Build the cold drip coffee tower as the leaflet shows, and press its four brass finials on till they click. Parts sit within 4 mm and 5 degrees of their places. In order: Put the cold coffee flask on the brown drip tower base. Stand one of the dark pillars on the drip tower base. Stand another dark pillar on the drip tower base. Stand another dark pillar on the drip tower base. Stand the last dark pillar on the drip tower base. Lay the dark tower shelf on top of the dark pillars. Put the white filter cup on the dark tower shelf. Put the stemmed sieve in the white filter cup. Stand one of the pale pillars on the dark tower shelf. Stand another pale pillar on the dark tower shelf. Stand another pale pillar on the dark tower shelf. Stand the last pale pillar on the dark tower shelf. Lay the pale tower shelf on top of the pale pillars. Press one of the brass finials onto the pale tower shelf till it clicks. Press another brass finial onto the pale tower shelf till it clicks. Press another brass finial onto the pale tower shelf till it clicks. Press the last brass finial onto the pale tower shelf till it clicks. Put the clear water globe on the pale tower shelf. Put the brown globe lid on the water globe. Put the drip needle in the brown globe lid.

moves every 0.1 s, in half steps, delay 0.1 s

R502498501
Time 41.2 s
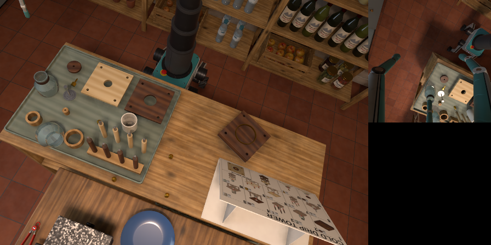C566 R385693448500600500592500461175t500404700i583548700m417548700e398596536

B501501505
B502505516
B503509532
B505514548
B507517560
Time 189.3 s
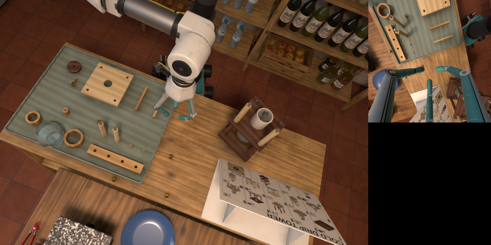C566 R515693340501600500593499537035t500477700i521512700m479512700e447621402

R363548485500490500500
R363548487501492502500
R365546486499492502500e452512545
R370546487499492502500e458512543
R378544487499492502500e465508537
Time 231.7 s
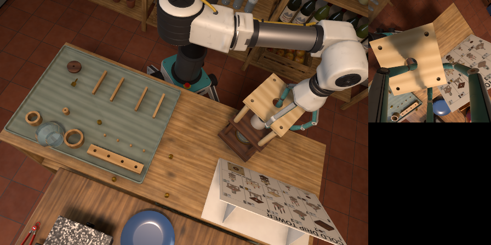C566 R598677333500600501499501400076t500457699i539523700m462523700e512611362

R501522504e499508498
R501524504e500510500
R501520504
R499514502500502500500
hold
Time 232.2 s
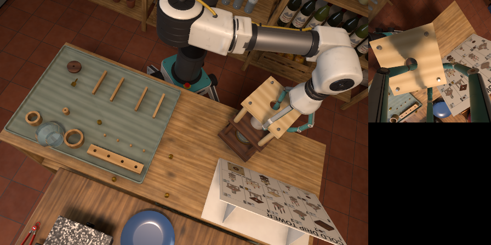C566 R598682333500600501499501400076t500457699i539523700m462523700e511612362

hold
R501498504
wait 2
Rt500501500i498498500m502498500
R501496504t500499500i500500501m500500501
Ri501500500m499500500
Rt500499500i501500500m499500500
Rt500499500i501501500m498501500
Rt500498500i502501500m498501500
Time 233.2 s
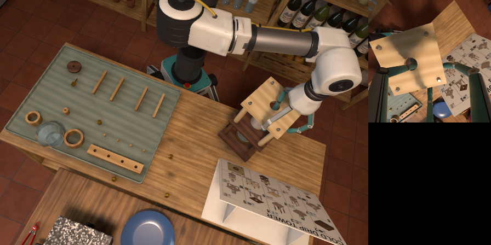C566 R598682333500600501498501400081t500454700i541525700m460525700e511612362

Rt500492500i507503500m493503500
Rt500492500i506503499
Ri503501499m496502499
R501496504m499500499
R499488504
R499478504
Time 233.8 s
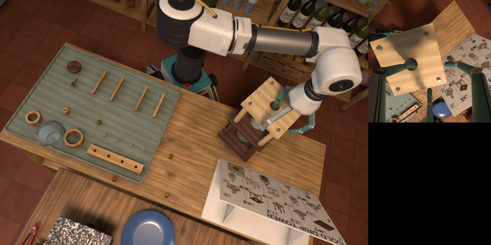C566 R598682333500600501498501400094t500446700i546527699m454527699e511612362

R499470504
R499468504
R501476502
hold
hold
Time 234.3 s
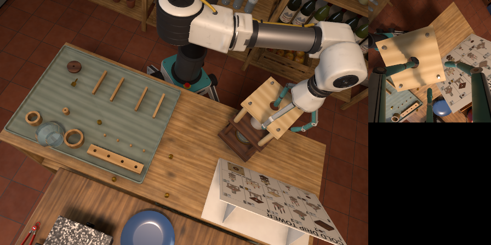C566 R598677333500600501498501400094t500446700i546527699m454527699e511610362

R501496504
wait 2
R499474502t500506500i495497500m505497500
R492454502t500511500i490494500m510494500
R466438497500502500500t500512500i490494500m510494500
R431444493500504500500t500512500i490494500m510494500e439476505
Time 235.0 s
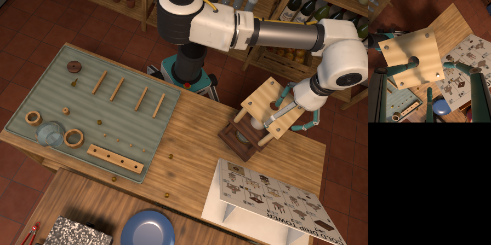C566 R598673333500600501498501400078t500455700i539523699m461523699e510608363

R398472485500508500500t500512500i490494500m510494500
R374504482500510500500t500512500i490494500m510494500
R366534482501510502500t500512500i490494500m510494500
R364548483501510502500t500502500i498499500m502499500
R366552482501510502500t500509497i489494497m512494497
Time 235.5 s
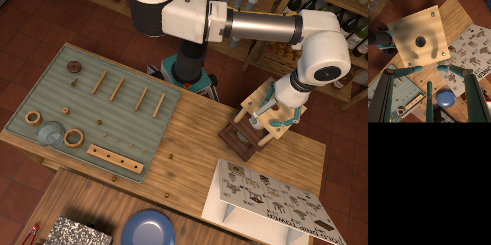C566 R577671329500600501493501400041t500474700i524514699m476514699e490610365

R366554482500512500500t500503500i498499500m502499500e388530532
R366554482498510501500i497498501m503498501e392526537
R366554484498510501500t500506499i492495498m508495498e394524543
R365554485498510501500t500519494i476486491m524486491e397522548
R366558484500510500500t500498501i502501501m498501501
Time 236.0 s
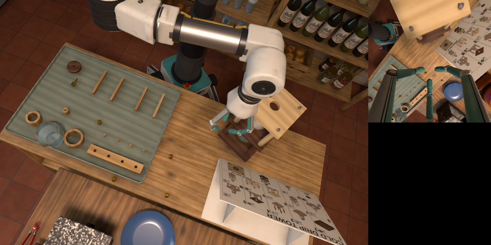C566 R550682325500600500486500401020t500482698i514508697m486508697e468615373

R371566485500510500500t500491503
R384576485500510500500
R406598490
R429616491499506502500
R455632496
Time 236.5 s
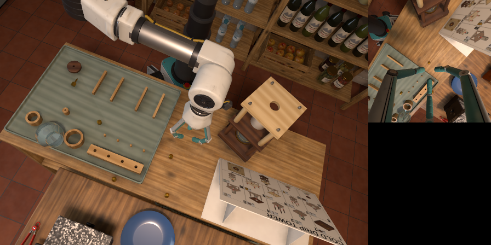C566 R526698322500600501480501402031t500478699i519511700m481511700e455620381

R477640498
R488644501e511536495
R497644503e521536488
R499640504e525536487
R501632504
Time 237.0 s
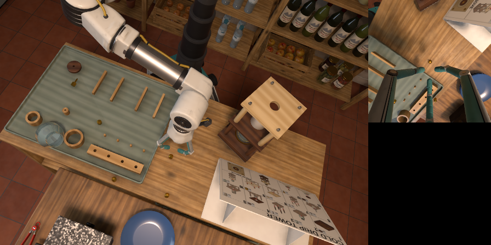C566 R522724321499600501479501402032t500478699i520511700m481511700e456626380

R501612502
R501590504
R501556504
hold
hold
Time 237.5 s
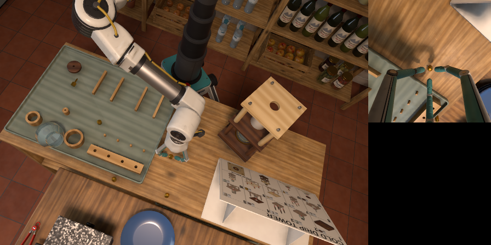C566 R522746322499600501479501402032t500478699i520511700m481511700e461633378

hold
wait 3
R501496502
R500496500
hold
hold
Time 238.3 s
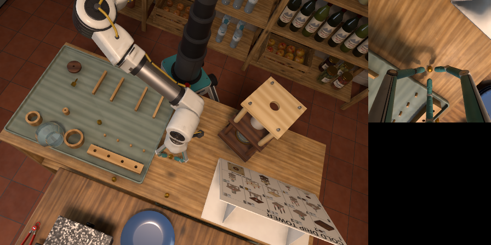C566 R522747321499600500479500402032t500478699i520511700m481511700e461633378

hold
R501512502
R501526502
R501538502
R502540501
R501528502
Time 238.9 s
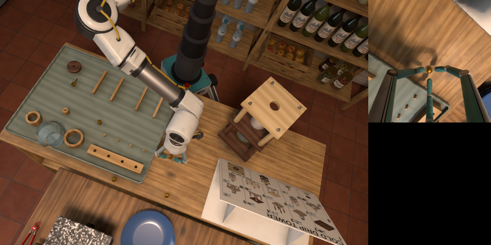C566 R522751321499600500479500402032t500478699i520511700m481511700e463636377

hold
hold
R501500504
hold
hold
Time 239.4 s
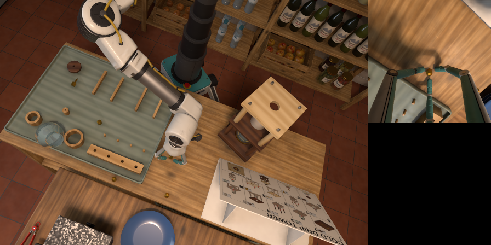C566 R522754321499600500479500402032t500478699i520511700m481511700e463637377

hold
Rt500509500i492496500m508496500
hold
hold
hold
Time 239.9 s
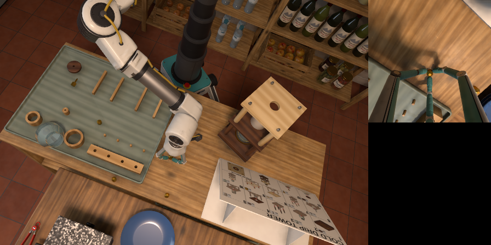C566 R522754321499600500479500402016t500486700i513508700m488507700e464637377

Ri497498500m502499500
Rt500502500i496497499m503498499
Ri495497499m503497499
Rt500503499i495496497m504497498
Rt500504498i494496497m505497498
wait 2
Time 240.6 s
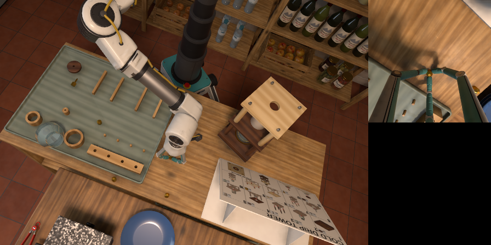C566 R522754321499600500479500402014t500486699i511506699m488506700e464637377

hold
R501480502
R501462502
R501442502
R499436504e483470505
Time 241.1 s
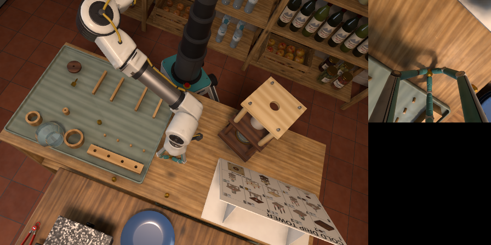C566 R522750321500600500479500402014t500486699i511506699m488506700e462635378

R501450504e488478503
R501470504
hold
hold
hold
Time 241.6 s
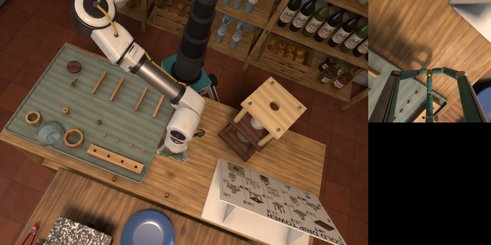C566 R522744321500600500479500402014t500486699i511506699m488506700e461632378

R501474502
R501450502
R501418502
R501394504
R507376504
R520364505
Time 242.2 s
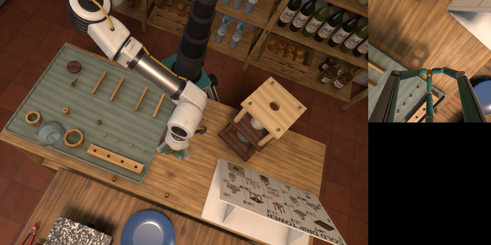C566 R522734321500600500479500402014t500486699i511506699m488506700e458629379

R543368506502502499500e508466491
R565374509501506502500e526466480
R588388508501508502500e547472468
R603400510501510502500e560476462
R615410511501510502500e577474455
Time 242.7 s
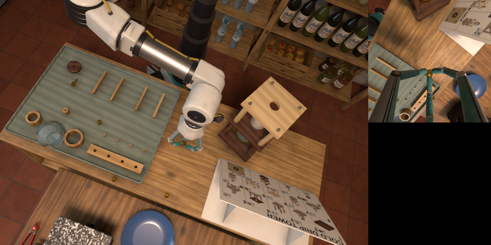C566 R530710321500600500476500403014t500486699i511506699m488506700e459622378

R620414512501510502500
R622418513501510504500
R622418513501512502500
R624418512501512502500
R624420512501510502500
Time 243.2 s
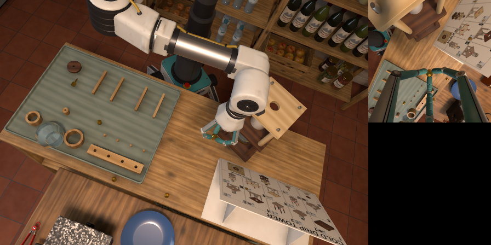C566 R556691323498600501469500405014t500486699i511506699m488506700e479616368

R624420510501510502500
R624420512499510502500e609462479
R622420511499510502500
R622422513499510502500
R620432512499510502500
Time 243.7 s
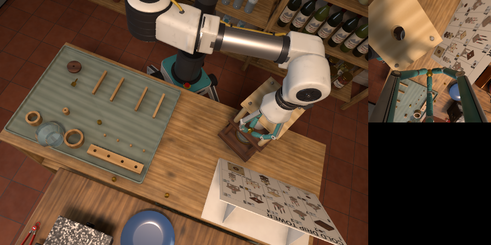C566 R578678324496600501463500407014t500486699i511506699m488506700e497611363

R612450514498510501500
R586484511498508501500
R554516507
R524526506
R509520502
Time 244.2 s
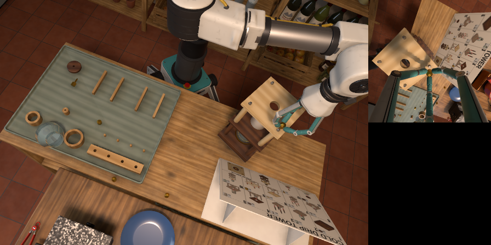C566 R598671325495600501457499410014t500486699i511506699m488506700e518608363

hold
hold
hold
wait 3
R500498506
hold
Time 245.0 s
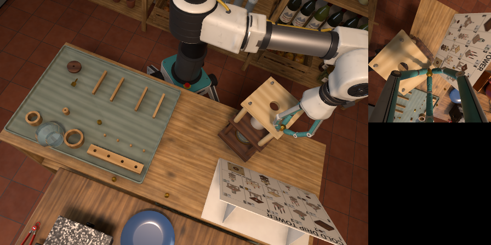C566 R599673325495600501457499410014t500486699i511506699m488506700e518608363

hold
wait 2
R501502504
R499506504
R499508504
R499510504
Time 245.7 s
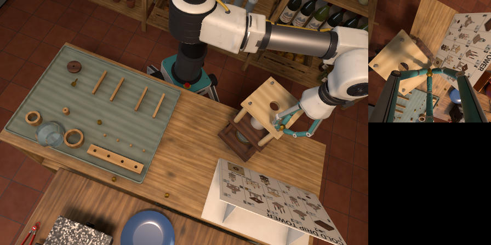C566 R599674326495600501457499410014t500486699i511506699m488506700e518609363

R501510502
R501512502e498500501
R501510502e498500501
R501510504
R501510504
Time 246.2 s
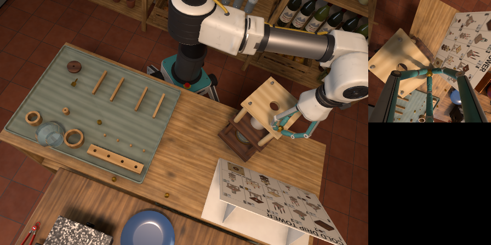C566 R599677326495600501457498410014t500486699i511506699m488506700e517609363

R501512504
hold
hold
R501500504
R501496504
